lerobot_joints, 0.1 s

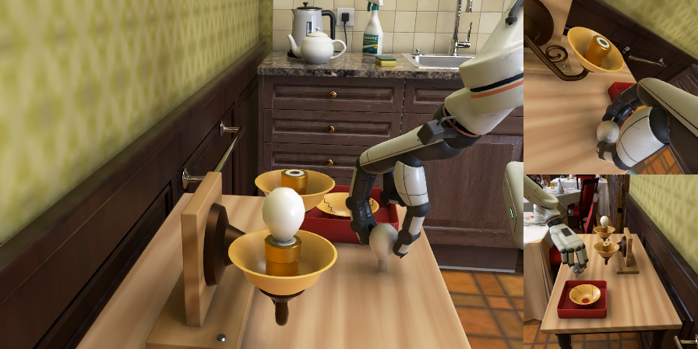R joints -64 17 117 -63 71 105, 390 361 59, 0 0 -100, 83 -55 0, 35, tips 22 38 176, 34 95 178, 9 94 178, -14 57 90, -30 56 81. Torso joints 456. Camera 332 1119 413, 30 -90 -33, -95 -32 1
{"j1.pos": -63.7, "j2.pos": 16.7, "j3.pos": 116.9, "j4.pos": -63.3, "j5.pos": 70.8, "j6.pos": 104.8, "grip.pos": 26, "thumb_x.pos": 21.8, "thumb_y.pos": 37.8, "thumb_z.pos": 176.3, "index_x.pos": 33.8, "index_y.pos": 94.6, "index_z.pos": 178.2, "middle_x.pos": 8.8, "middle_y.pos": 94.2, "middle_z.pos": 177.9, "ring_x.pos": -13.9, "ring_y.pos": 57.4, "ring_z.pos": 90.1, "little_x.pos": -30.1, "little_y.pos": 56.3, "little_z.pos": 81.0, "t1.pos": 456.4}

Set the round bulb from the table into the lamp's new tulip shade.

{"j1.pos": -63.7, "j2.pos": 16.1, "j3.pos": 116.7, "j4.pos": -63.2, "j5.pos": 71.5, "j6.pos": 104.0, "grip.pos": 15, "thumb_x.pos": 22.8, "thumb_y.pos": 59.4, "thumb_z.pos": 170.4, "index_x.pos": 31.7, "index_y.pos": 81.6, "index_z.pos": 175.2, "middle_x.pos": 8.8, "middle_y.pos": 82.2, "middle_z.pos": 174.0, "ring_x.pos": -13.9, "ring_y.pos": 57.5, "ring_z.pos": 86.1, "little_x.pos": -29.4, "little_y.pos": 57.3, "little_z.pos": 77.6, "t1.pos": 456.4}
